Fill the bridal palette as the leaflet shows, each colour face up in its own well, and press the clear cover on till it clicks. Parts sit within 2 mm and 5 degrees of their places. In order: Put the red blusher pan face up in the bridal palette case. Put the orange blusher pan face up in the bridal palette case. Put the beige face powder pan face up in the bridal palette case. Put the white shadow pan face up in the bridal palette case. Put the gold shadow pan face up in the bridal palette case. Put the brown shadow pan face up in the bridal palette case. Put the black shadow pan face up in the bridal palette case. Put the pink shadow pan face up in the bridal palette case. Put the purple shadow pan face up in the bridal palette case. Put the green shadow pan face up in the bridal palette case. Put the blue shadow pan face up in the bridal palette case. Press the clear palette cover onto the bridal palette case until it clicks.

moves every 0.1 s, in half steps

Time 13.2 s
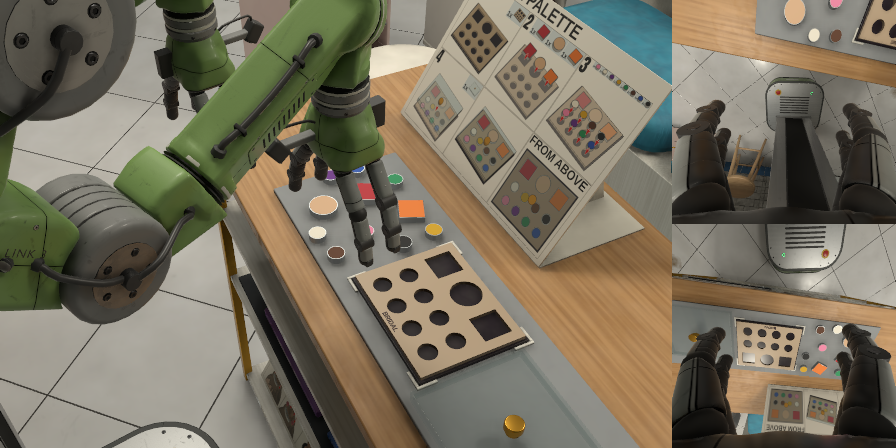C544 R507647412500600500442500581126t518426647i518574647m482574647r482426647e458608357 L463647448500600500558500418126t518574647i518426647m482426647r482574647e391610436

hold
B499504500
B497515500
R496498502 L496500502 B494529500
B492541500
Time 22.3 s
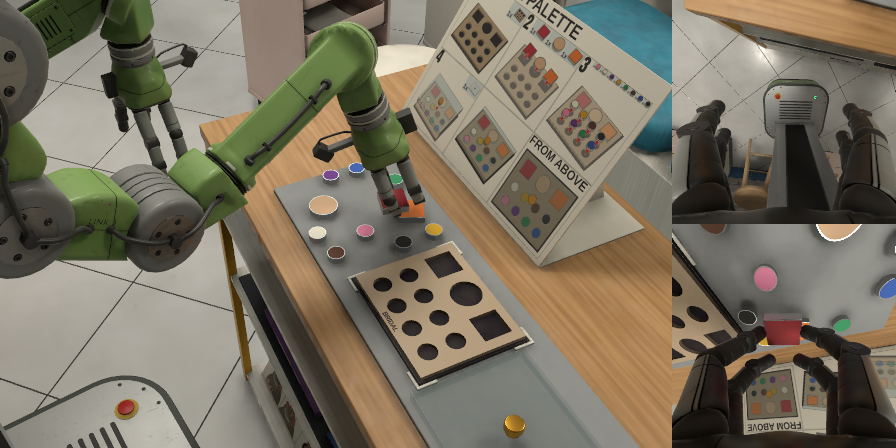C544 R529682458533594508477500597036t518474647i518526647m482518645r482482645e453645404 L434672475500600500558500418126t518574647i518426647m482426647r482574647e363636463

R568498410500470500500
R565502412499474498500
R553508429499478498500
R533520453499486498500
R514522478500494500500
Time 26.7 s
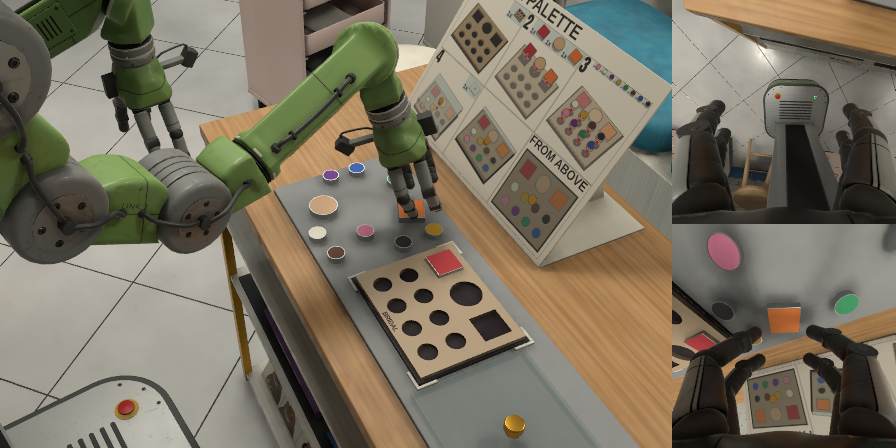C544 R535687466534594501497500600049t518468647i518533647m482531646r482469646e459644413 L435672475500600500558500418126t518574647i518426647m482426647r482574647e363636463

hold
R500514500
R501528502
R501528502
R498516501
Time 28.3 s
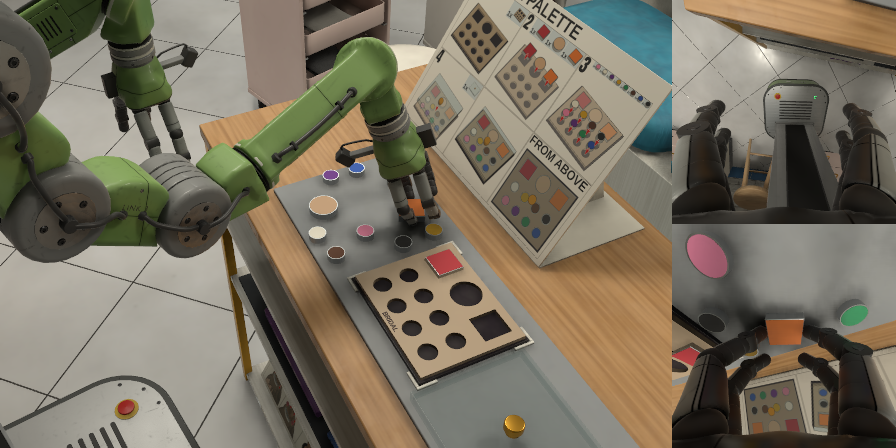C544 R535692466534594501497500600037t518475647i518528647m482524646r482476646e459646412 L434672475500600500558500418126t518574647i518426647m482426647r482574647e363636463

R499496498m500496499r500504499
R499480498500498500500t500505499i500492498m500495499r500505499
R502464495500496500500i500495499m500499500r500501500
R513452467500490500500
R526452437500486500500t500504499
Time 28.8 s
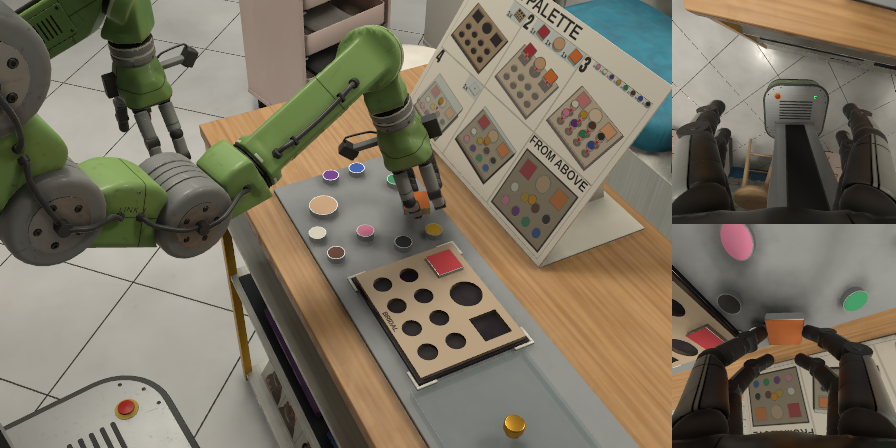C544 R537685462534594503492500600036t518475647i518527646m482520645r482480645e459645411 L435672475500600500558500418126t518574647i518426647m482426647r482574647e363636463

R538468411500482500500i500494499
R543488400500478500500
R545498395500476500500
R545500395498476501500
R545500395498476501500t500505499i500493499m500499500r500501500
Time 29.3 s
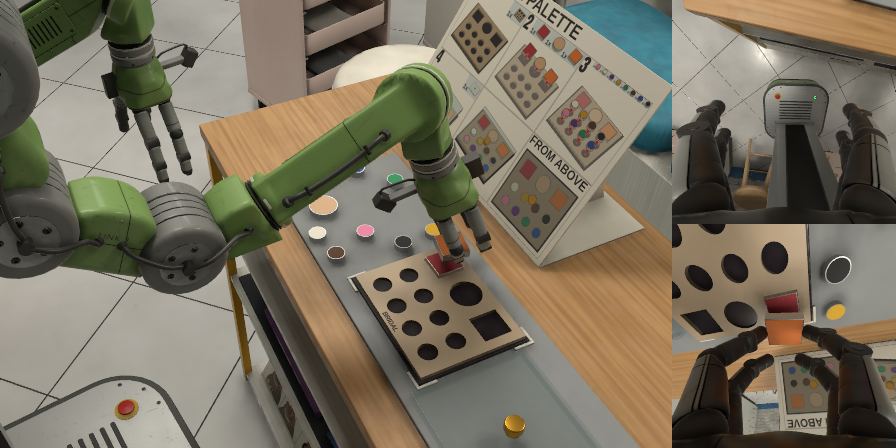C544 R549682435532594510471500596036t518475647i518527647m482520645r482480645e461646399 L435672475500600500558500418126t518574647i518426647m482426647r482574647e363636463

R544498395499476498500i500492499
R542500396499478498500
R539504404500482500500i500492498
R528514432500488500500
R515522462499494498500
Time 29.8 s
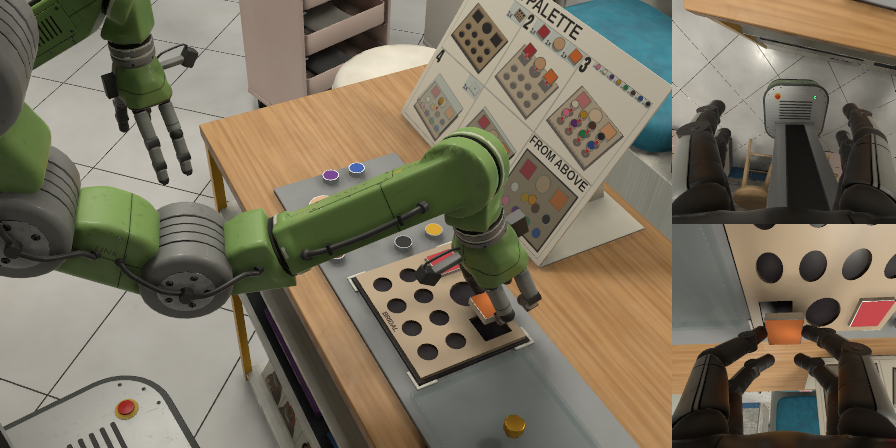C544 R558685412530594516456499590036t518475647i518527647m482520645r482480645e465645390 L435672475500600500558500418126t518574647i518426647m482426647r482574647e363636463

R505518487497496499500
R499510498t500504499i500495499m500501500r500499500
R498504501
R497504499
hold
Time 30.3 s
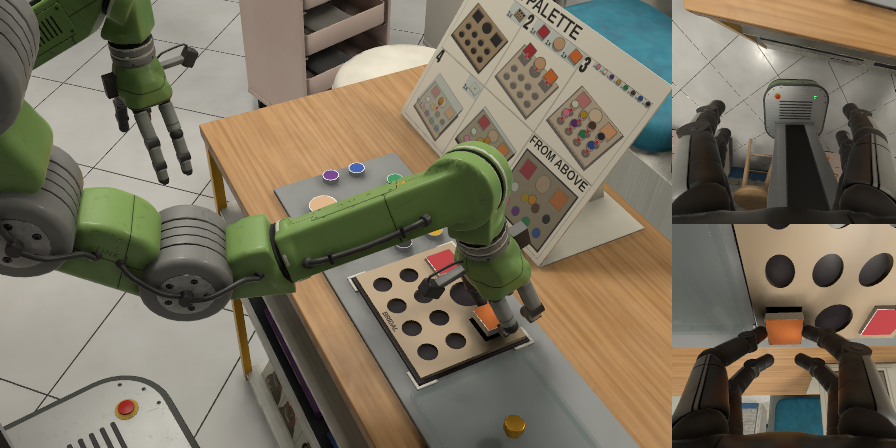C544 R559687411530594515455500589036t518475647i518527647m482520645r482480645e466646390 L435672475500600500558500418126t518574647i518426647m482426647r482574647e363636463

hold
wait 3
R497498504
hold
hold
hold
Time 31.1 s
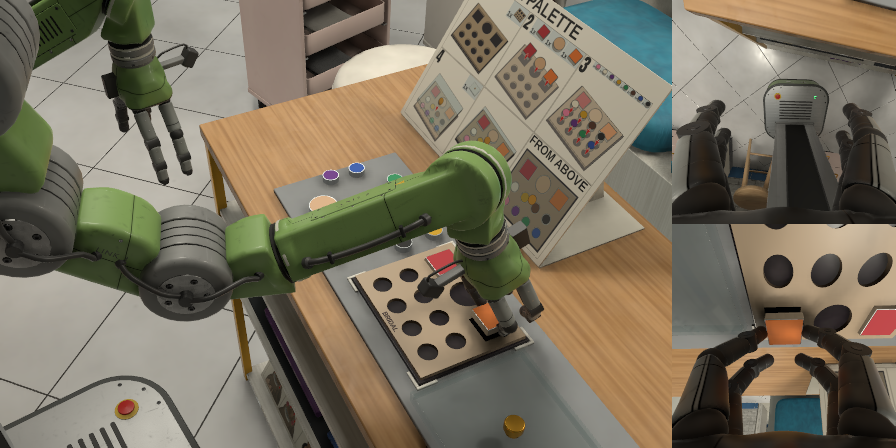C544 R559687412530594515455500589036t518475647i518527647m482520645r482480645e465646390 L435672475500600500558500418126t518574647i518426647m482426647r482574647e363636463

R497502499
R496506497
R496508497
R497506499
hold
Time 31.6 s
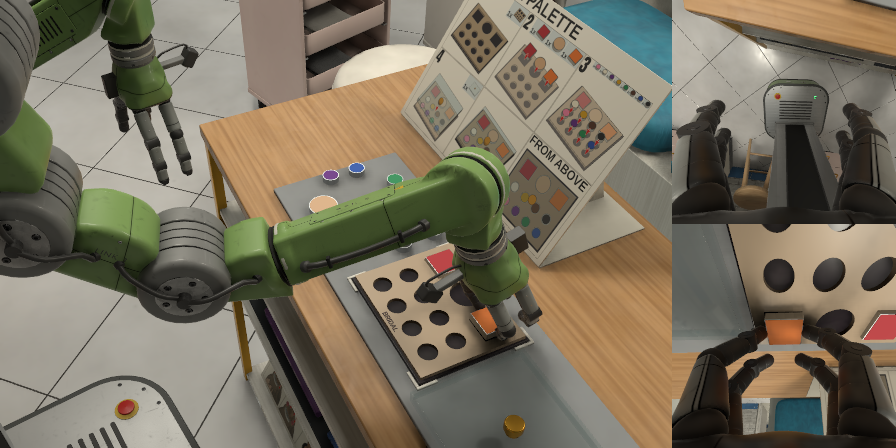C544 R558689411530594515455500589036t518475647i518527647m482520645r482480645e465647389 L435672475500600500558500418126t518574647i518426647m482426647r482574647e363636463

R498500501
hold
hold
Rt500502499i500497499
Rt500501500i500500501
Rt500499500i500501500m500501500r500499500
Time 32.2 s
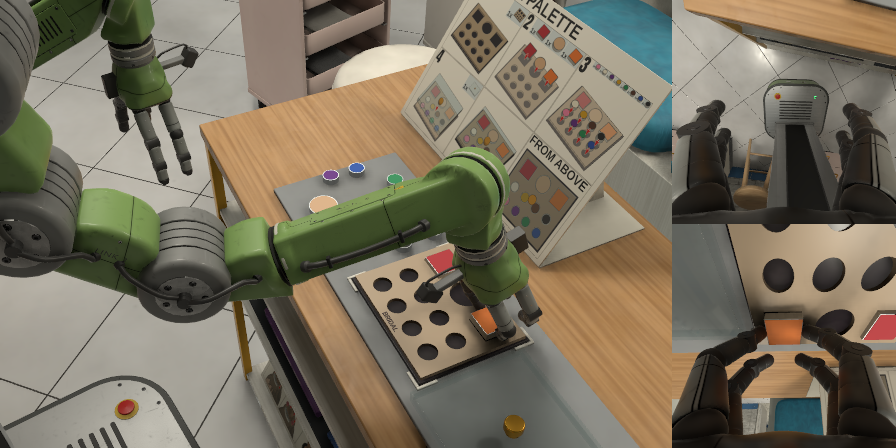C544 R558689411530594515455500589037t518474647i518527647m482520645r482479645e465647390 L435672475500600500558500418126t518574647i518426647m482426647r482574647e363636463

Rt500499500i500502500m500502500r500498500
Rt500498500i500503500m500503500r500497500
Rt500497500i500504500m500504500r500496500
Rt500492500i500510500m500510501r500490501
Ri500511500m500510501r500490501
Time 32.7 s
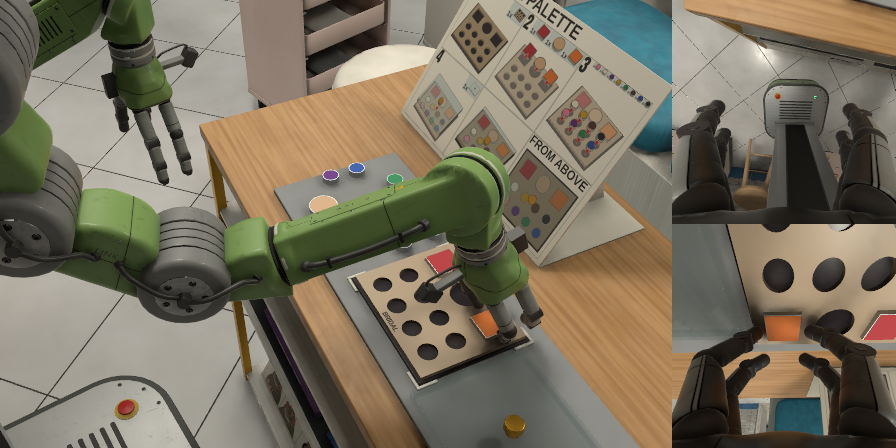C544 R558689411530594515455500589049t518468647i518533646m482528646r482472646e465647390 L435672475500600500558500418126t518574647i518426647m482426647r482574647e363636463

Rt500496500i500510500
hold
R498490501i500502500m500502500r500498500
R496474502i500496500
R483464515i500495500
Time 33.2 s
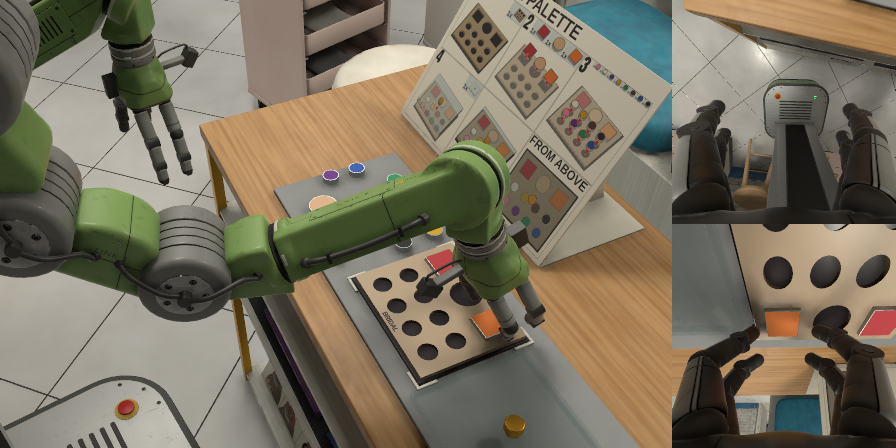C544 R558686412530594515455500589056t518466647i518538646m482533646r482467646e465646390 L435672475500600500558500418126t518574647i518426647m482426647r482574647e363636463

R457464540i500495500
R436474561
R423486572
R420496575
R421500577
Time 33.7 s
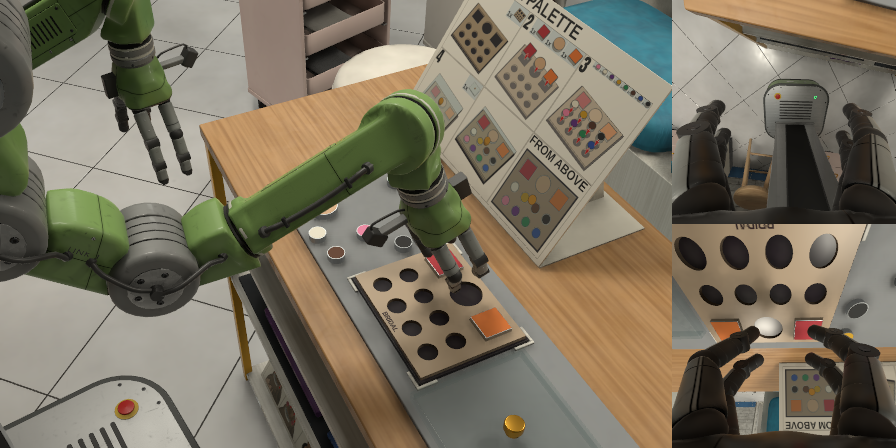C544 R540682429531594515455501589053t518466647i518534646m482533646r482466646e455648393 L434672475500600500558500418126t518574647i518426647m482426647r482574647e363636463

R421500577
R421498577
R420498575
R420500575
R420500575
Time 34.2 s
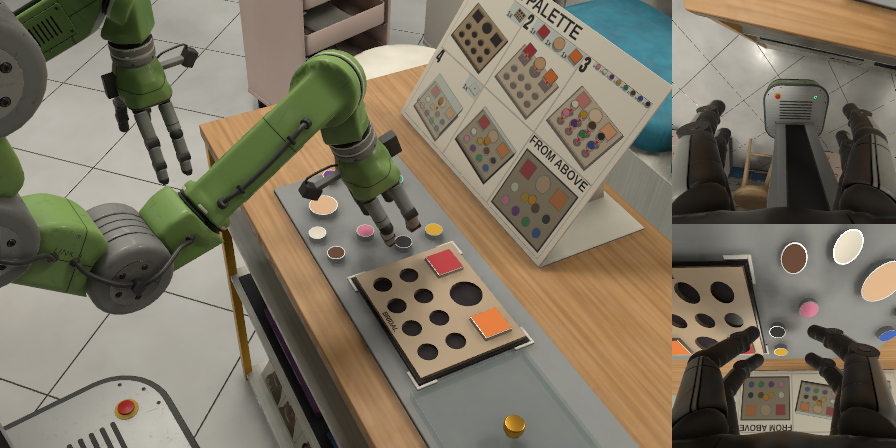C544 R520682450531594515455501589053t518466647i518534646m482533646r482466646e445650395 L435672475500600500558500418126t518574647i518426647m482426647r482574647e363636463

R421500577503500501500
R422502574
R423504572
R439510558
R463520533500500500500
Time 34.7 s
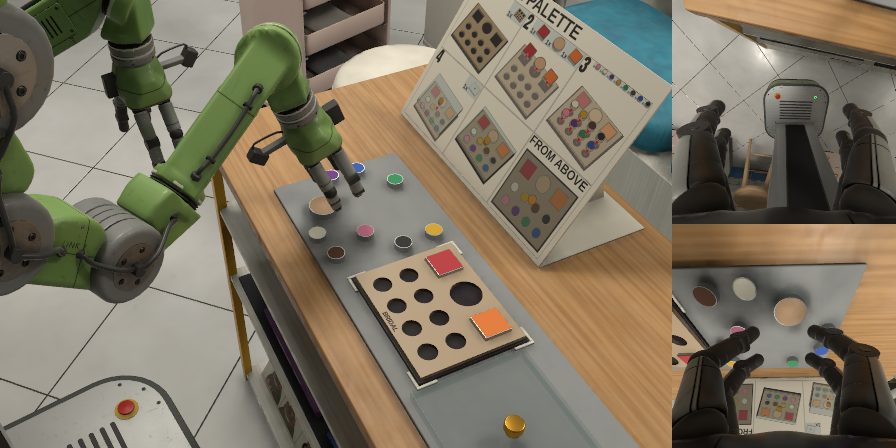C544 R502684468531594515455500589053t518466647i518534646m482533646r482466646e441651399 L434672475500600500558500418126t518574647i518426647m482426647r482574647e363636463

R484522514
R495512503
R497504499
R499500498
hold
hold
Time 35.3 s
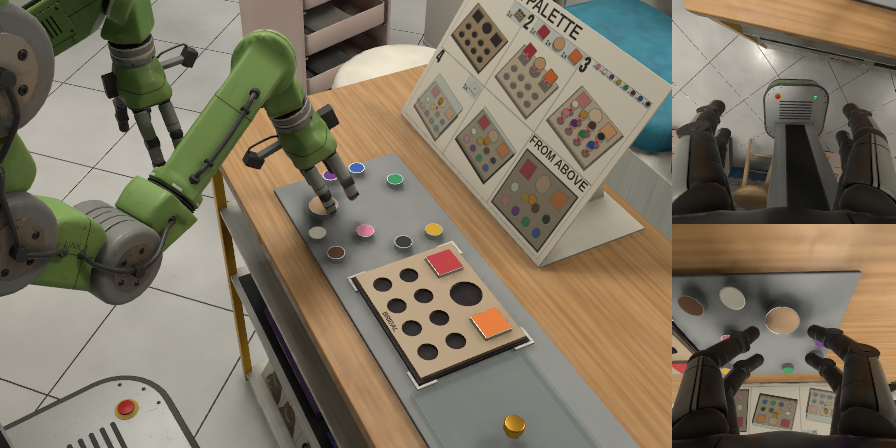C544 R501687469531594515455500589053t518466647i518534646m482533646r482466646e440652399 L434672475500600500558500418126t518574647i518426647m482426647r482574647e363636463

hold
hold
R501498497
hold
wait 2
R499514498
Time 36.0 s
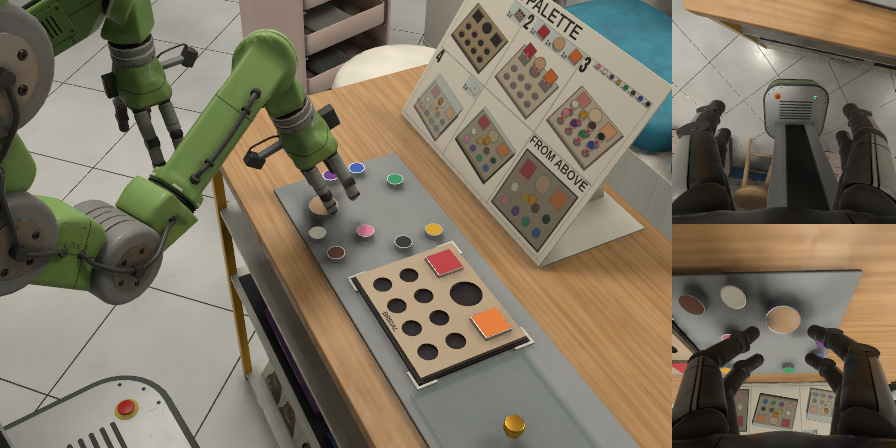C544 R501687469531594515455500589053t518466647i518534646m482533646r482466646e440652399 L435672475500600500558500418126t518574647i518426647m482426647r482574647e363636463

R501528497
R501528497
R500518500
hold
R497502499
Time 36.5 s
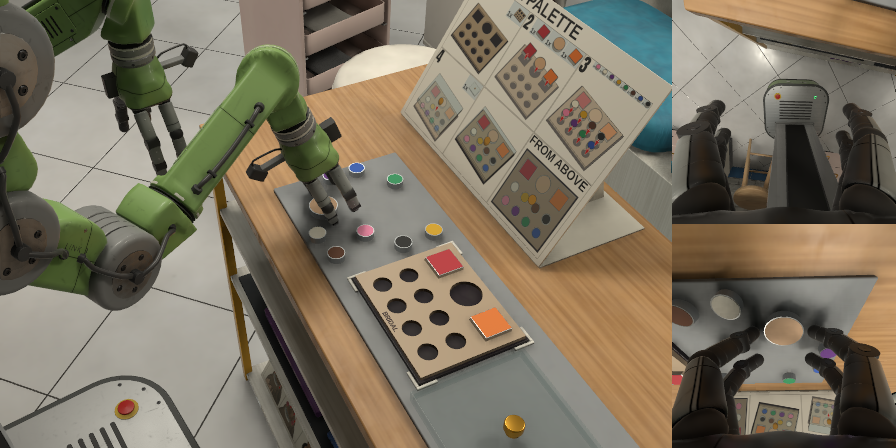C544 R501692469531594515455500589053t518466647i518534646m482533646r482466646e440654398 L435672475500600500558500418126t518574647i518426647m482426647r482574647e363636463

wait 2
Rt500503499i500497500m500498500r500502500
Rt500506499i500495500m500496500r500505500
Rt500505500m500496500
Rt500504500i500495500m500495500r500505500
Rt500504500i500495500m500496500r500505500
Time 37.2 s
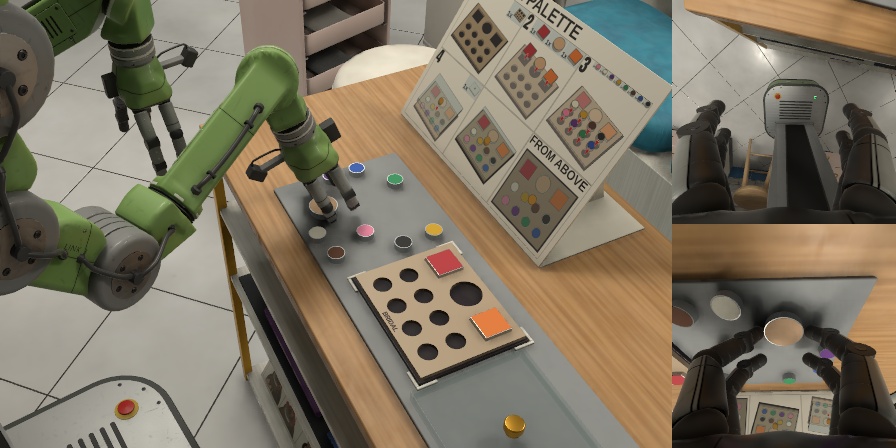C544 R501692469531594515455500589043t518471646i518530647m482530646r482471646e440654398 L435672475500600500558500418126t518574647i518426647m482426647r482574647e363636463

Rt500501500i500498500m500499500r500501500
Rt500504499i500494499m500495499r500505499
Ri500493498m500495499
R499496498t500505499i500492498m500494499r500506499
R499482498t500505499
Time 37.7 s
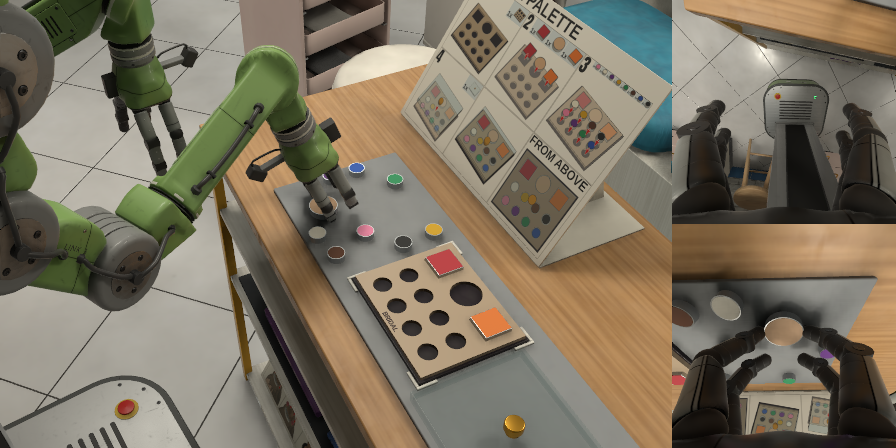C544 R501692469531594515455500589040t518472646i518528646m482523645r482477645e440654398 L435672475500600500558500418126t518574647i518426647m482426647r482574647e363636463

R503466496500502500500
R521454479500510500500
R545450459500518500500
R565468441500522500500
R578488430500524500500
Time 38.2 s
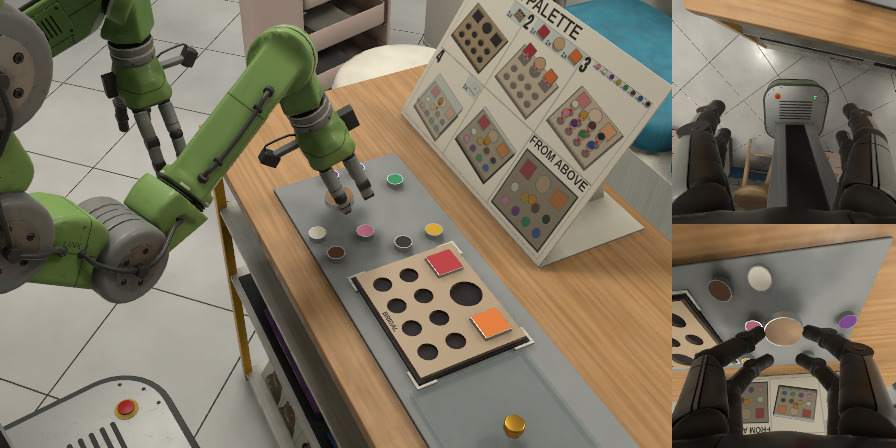C544 R510682461532594512465500594040t518472646i518528646m482522645r482479645e443651399 L434672475500600500558500418126t518574647i518426647m482426647r482574647e363636463

R582498426500528500500
R582498426500530500500
R582498426499532498500
R582498426497532499500
R580500425497530499500
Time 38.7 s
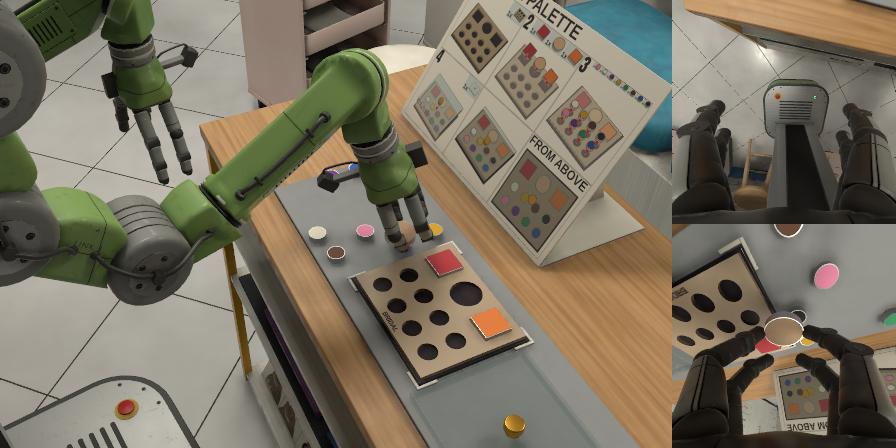C544 R532682441534594503492500600040t518472646i518528646m482521645r482479645e451650398 L435672475500600500558500418126t518574647i518426647m482426647r482574647e363636463

R580500425499528498500
R579502428499526498500
R571506435499522498500
R548518455499516498500
R523524478499508498500
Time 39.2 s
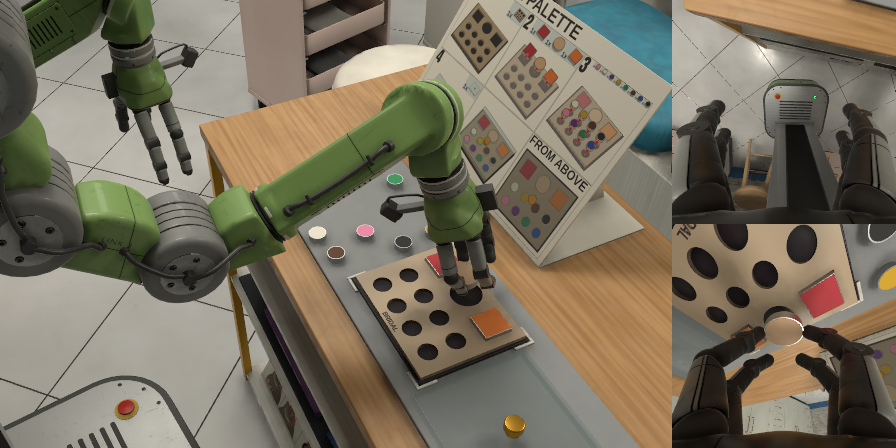C544 R551685423533594496513500599040t518472646i518528646m482521645r482479645e462648397 L435672475500600500558500418126t518574647i518426647m482426647r482574647e363636463

R506518493
R499508498
hold
hold
Re500486500
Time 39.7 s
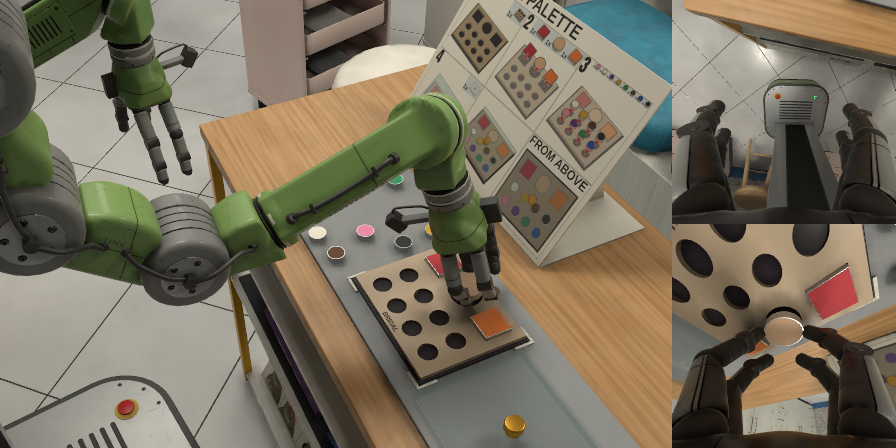C544 R552687422534594495514500599040t518472646i518528646m482521645r482479645e462649397 L435672475500600500558500418126t518574647i518426647m482426647r482574647e363636463

hold
hold
R497502499500502500500
R499508498
R499510498
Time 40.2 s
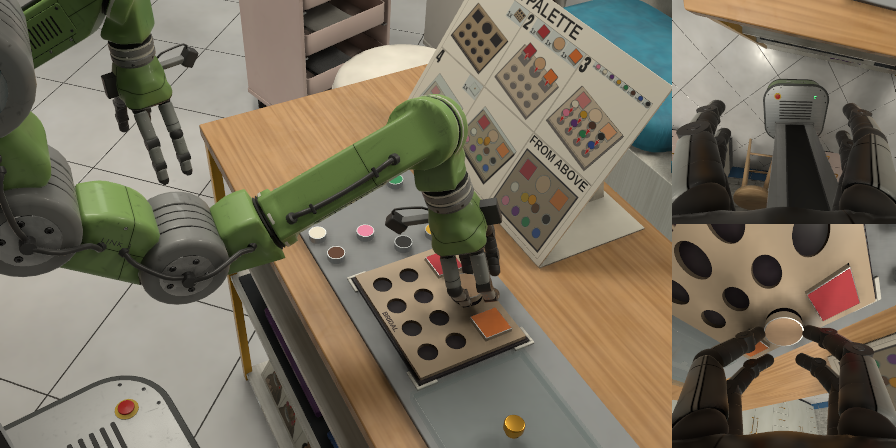C544 R552688422534594495515500599040t518472646i518528646m482521645r482479645e462648397 L435672475500600500558500418126t518574647i518426647m482426647r482574647e363636463

R497506499
R497502499
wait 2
Rt500503500i500496500
Rt500499500i500499500
Ri500501500m500501500r500499500
Rt500498500i500502500m500502500r500498500
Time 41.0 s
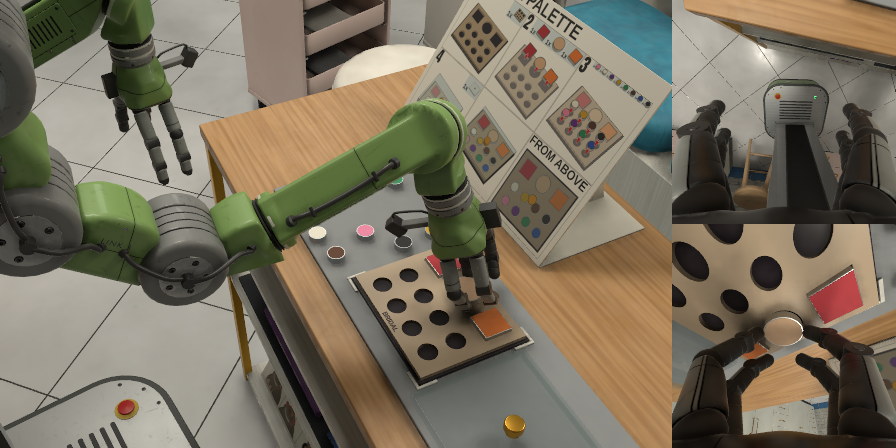C544 R552689422534594495515500599042t518471647i518528647m482522645r482479645e462648397 L435672475500600500558500418126t518574647i518426647m482426647r482574647e363636463

Rt500498500i500503500m500503500r500497500
Rt500497500i500503500m500504500r500496500
Rt500497500i500506500m500509501r500491501
Ri500507500r500491501
Ri500506500m500507501
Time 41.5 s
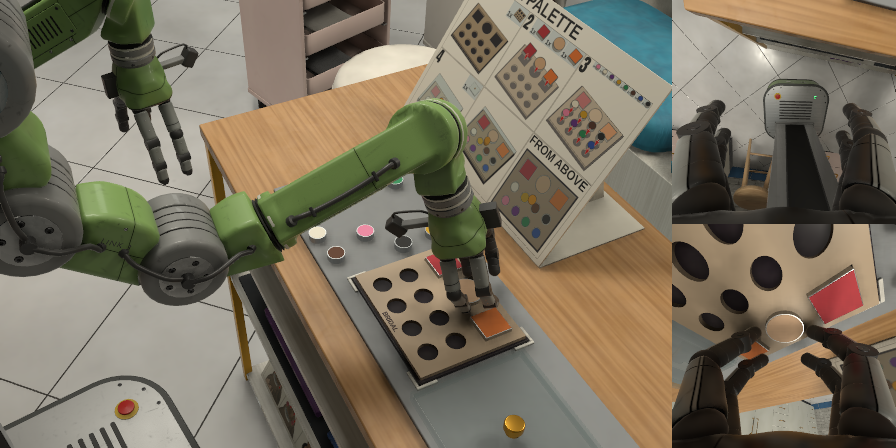C544 R552689422534594495515500599051t518467647i518534646m482530646r482471646e462648397 L435672475500600500558500418126t518574647i518426647m482426647r482574647e363636463

Ri500504500r500496500
R498490501i500503500
R496476502502498499500
R479466512502496499500i500498500
R445466528500492500500i500496500
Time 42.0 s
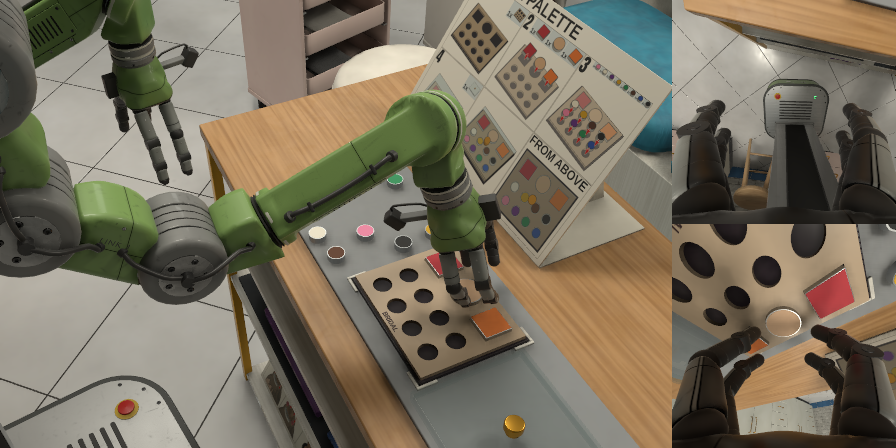C544 R551685423534594496513499599055t518467647i518538646m482533646r482467646e461648397 L435672475500600500558500418126t518574647i518426647m482426647r482574647e363636463

R418474543498486501500
R405486551500482500500i500497500
R400496556500482500500
R399502554501480502500
R399502554501480502500
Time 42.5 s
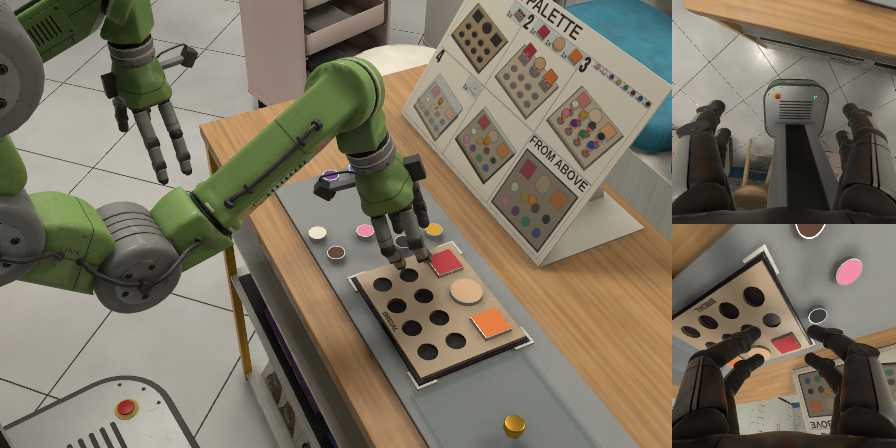C544 R527682437535594501498500600051t518467647i518534646m482533646r482467646e446651395 L434672475500600500558500418126t518574647i518426647m482426647r482574647e363636463

R401500553501480502500
R402500555501480502500
R403504552498482501500
R420514542499486503500
R450522526501492502500
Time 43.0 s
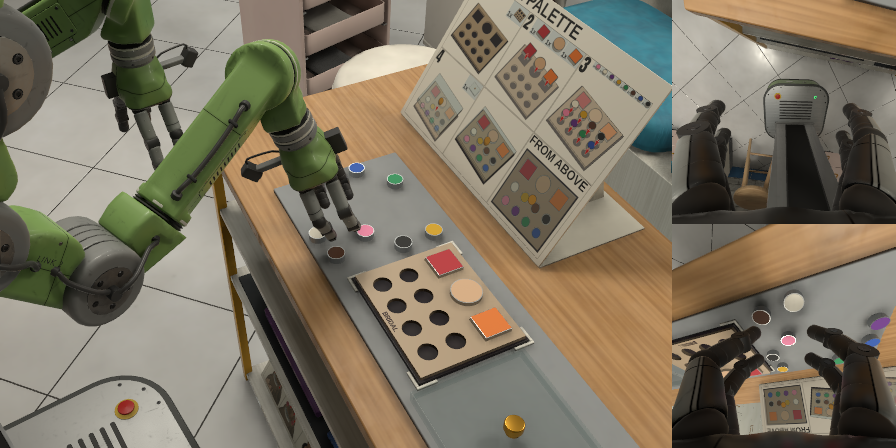C544 R503683451534594506482501598051t518467647i518534646m482533646r482467646e436652391 L434672475500600500558500418126t518574647i518426647m482426647r482574647e363636463

R476522511
R491514504501498502500
R498506501
Re496490495
hold
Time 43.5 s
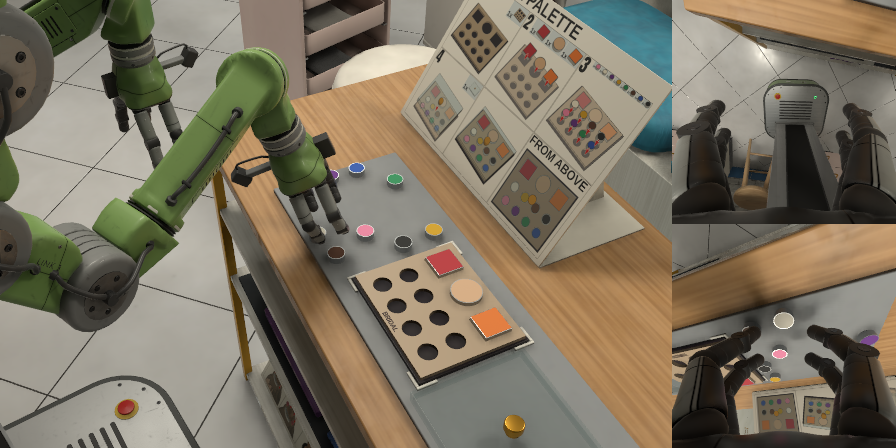C544 R500686453533594507480500598051t518467647i518534646m482533646r482467646e435653390 L435672475500600500558500418126t518574647i518426647m482426647r482574647e363636463

hold
hold
R499504498t500505500i500495500m500495500r500504500
R498506501
R498508501t500505500i500495500m500495500r500504500
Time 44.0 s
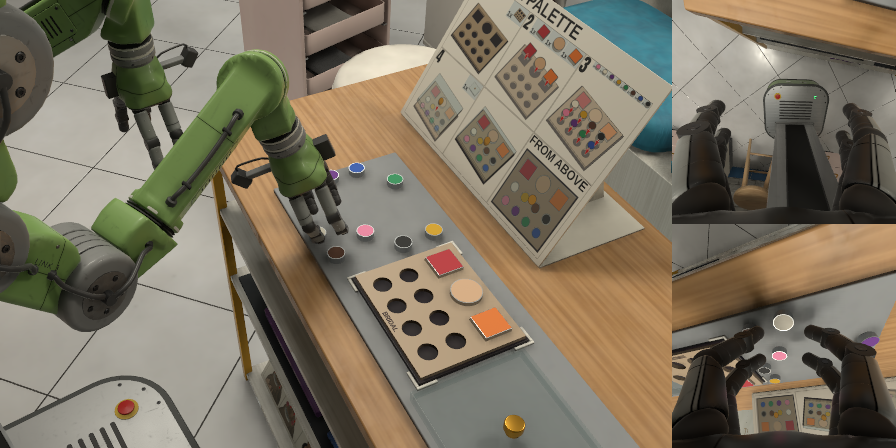C544 R500687453533594507480500598043t518471647i518530647m482529647r482470646e435653390 L435672475500600500558500418126t518574647i518426647m482426647r482574647e363636463

R498508501t500504500i500495500m500495500r500504500
R499510498i500496500r500504500
R499512498t500503499i500497499m500497499
R499514498t500505499i500493499m500493499r500506499
R497512499t500501500i500499500m500499500r500501500
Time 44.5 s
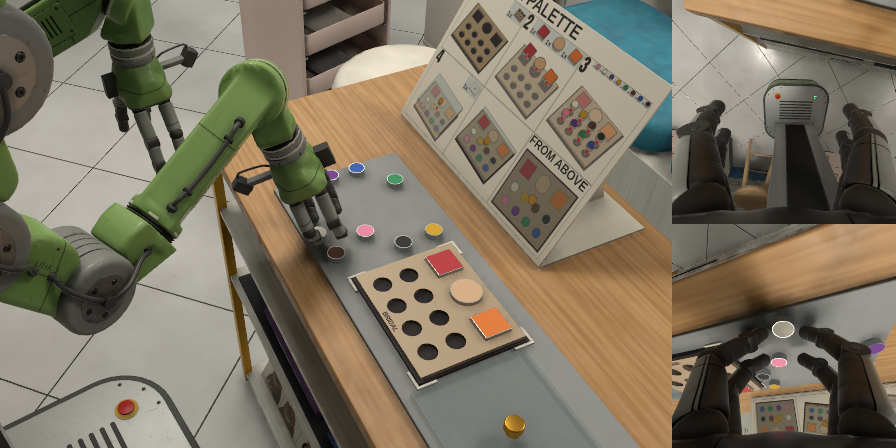C544 R500691453533594507480500598030t518477646i518523646m482523646r482476646e434654390 L434672475500600500558500418126t518574647i518426647m482426647r482574647e363636463

R497508499t500503499i500495499m500495499r500505499
R500504500t500498501i500502501m500503501r500499501
R500502500
hold
Rt500499500
hold
Rt500503500i500497500m500497500r500503500
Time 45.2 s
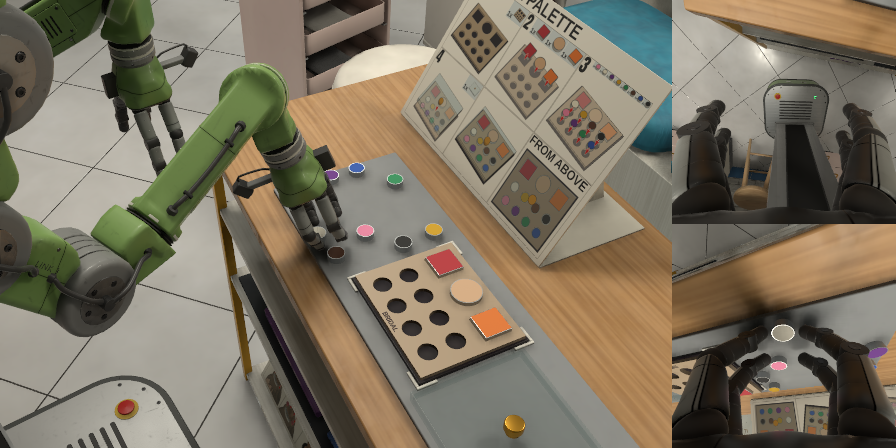C544 R500692453533594507480500598033t518475647i518524647m482525647r482476647e434654390 L434672475500600500558500418126t518574647i518426647m482426647r482574647e363636463

Rt500505500i500495500m500495500r500505500
Rt500505500i500495500m500495500r500505500
Rt500505500i500495500m500495500r500505500
Rt500502499i500497499m500497499r500503499
Rt500505499i500493498m500494498r500506498
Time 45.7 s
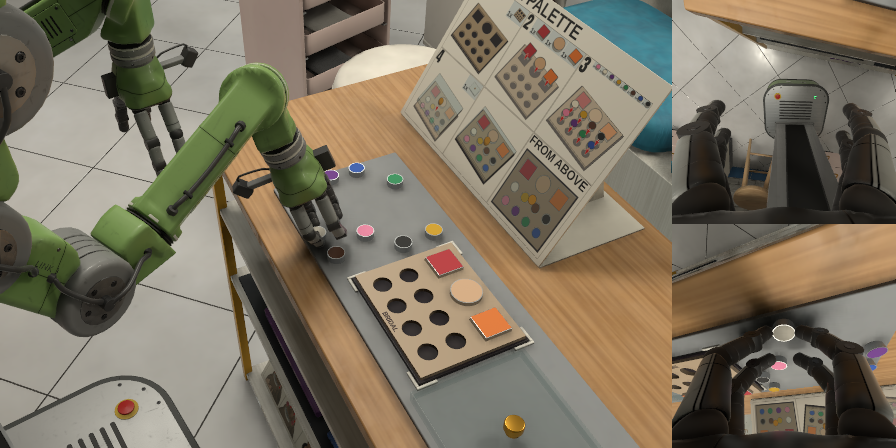C544 R500692453533594507480500598023t518481647i518520647m482518646r482482646e434654389 L434672475500600500558500418126t518574647i518426647m482426647r482574647e363636463

R499496498t500504498
R499486498t500505499i500492498m500495499r500505499
R503472496
R520456486
R541448474t500505498
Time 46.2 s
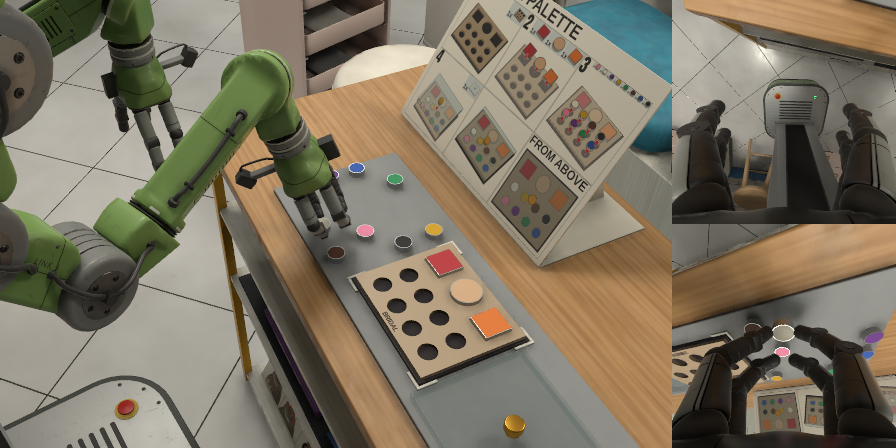C544 R503685451533594507480500598022t518481647i518519647m482513645r482488645e435653390 L434672475500600500558500418126t518574647i518426647m482426647r482574647e363636463

R563464459
R578486450
R584498445
R584500445
R582504448
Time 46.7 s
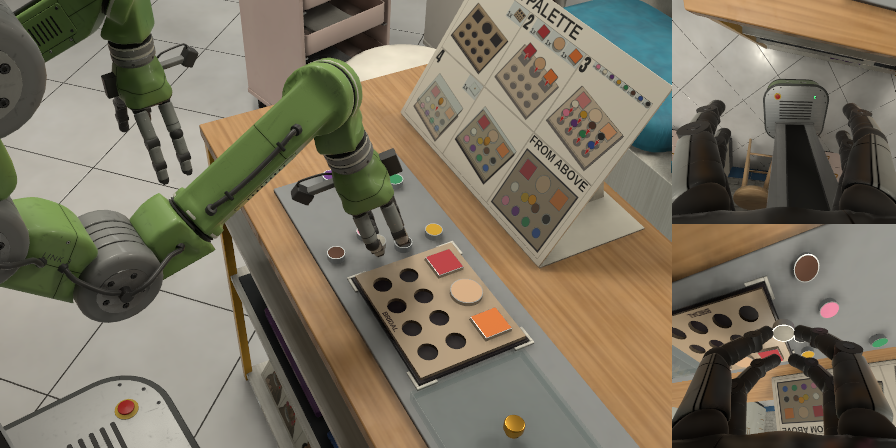C544 R524682438533594507480500598022t518481646i518519647m482512645r482488645e442651393 L435672475500600500558500418126t518574647i518426647m482426647r482574647e363636463

R573510452
R549518468
R522522485
R505518496
R499508498
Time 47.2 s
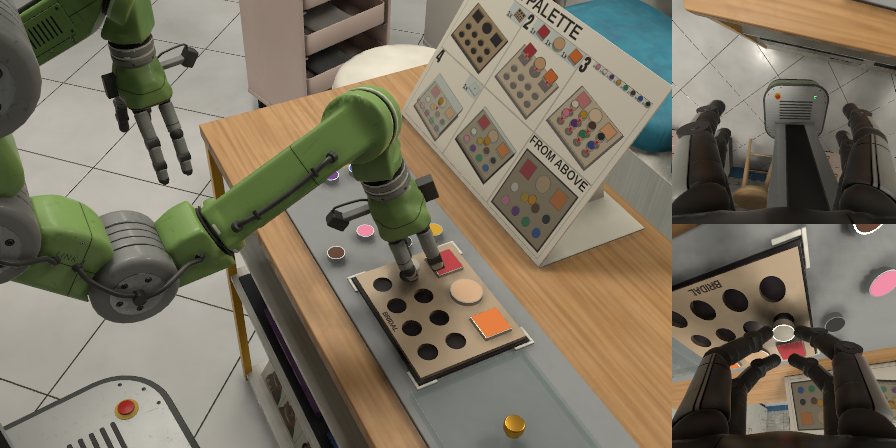C544 R533687432533594507480500598022t518481646i518519647m482512645r482488645e447652393 L435672475500600500558500418126t518574647i518426647m482426647r482574647e363636463

Re492494497
hold
hold
hold
hold
R497502499
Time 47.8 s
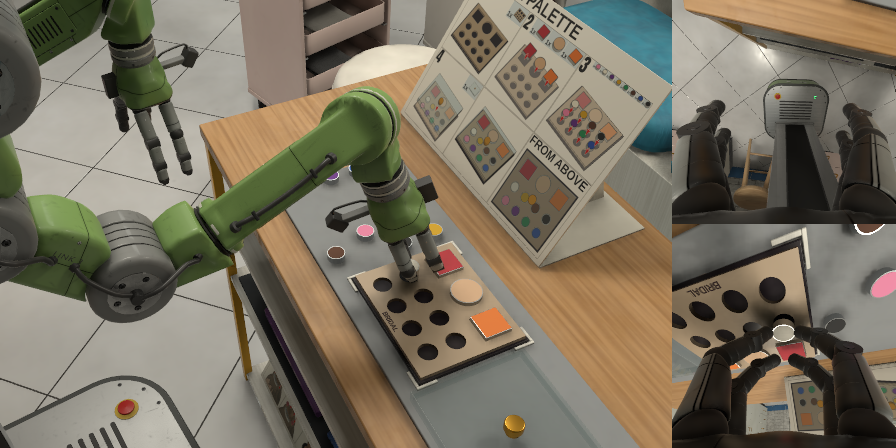C544 R533687432533594507480500598022t518481646i518519647m482512645r482488645e447651393 L435672475500600500558500418126t518574647i518426647m482426647r482574647e363636463

R497508499
R498510501
R498508501
hold
hold
Rt500504499i500495498
